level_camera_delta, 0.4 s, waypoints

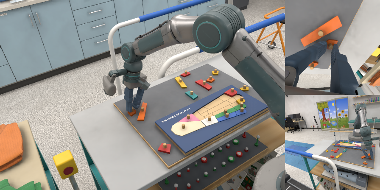R -124 671 852, -18 97 -14, -78 -23 -58, 17. Base. Camera 1508, -6 58 81, 99 11 0

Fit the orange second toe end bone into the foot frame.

R500503500500499500492 B500500500
